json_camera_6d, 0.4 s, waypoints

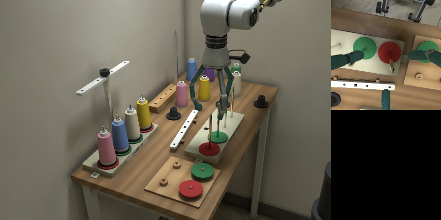R 150 -3 1095, 4 87 49, -74 36 -57, 81, tips 0 -47 200, 41 24 200, -40 23 200. Base. Camera 714, -4 -87 -50
{"arm": {"position": [0.150, -0.003, 1.095], "rotation": [0.675, 0.338, -0.656, -0.736, 0.363, -0.572], "gripper": 0.081, "thumb": [0.000, -0.047, 0.200], "index": [0.041, 0.024, 0.200], "middle": [-0.040, 0.023, 0.200]}, "base": [0.000, 0.000, 0.000]}

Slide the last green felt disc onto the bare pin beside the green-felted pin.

{"arm": {"position": [0.115, 0.094, 1.037], "rotation": [0.675, 0.346, -0.652, -0.737, 0.361, -0.571], "gripper": 0.081, "thumb": [0.000, -0.047, 0.200], "index": [0.041, 0.024, 0.200], "middle": [-0.039, 0.023, 0.200]}, "base": [0.000, 0.001, 0.000]}
